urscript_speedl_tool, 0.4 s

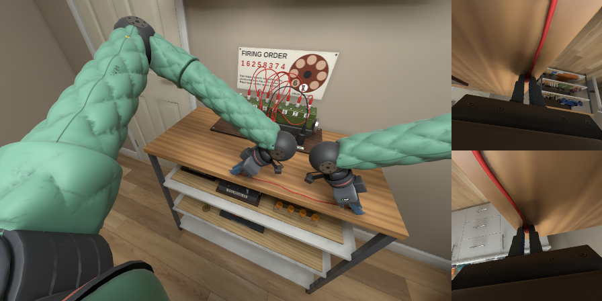R 396 447 268, 61 75 -26, 39 0 92, 11. L 34 447 426, -60 75 27, -41 0 -91, 11. Base. Camera 1304, 0 64 77, 100 0 0

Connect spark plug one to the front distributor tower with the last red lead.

speedl(in_tool([-0.003, 0.009, -0.023, 0.03, 0.07, 0.04]), a=5) # right
rq_move(254) # right
speedl(in_tool([-0.020, -0.016, -0.010, -0.03, 0.07, -0.02]), a=5) # left
rq_move(254) # left
set_base([0.000, 0.000, 0.000])
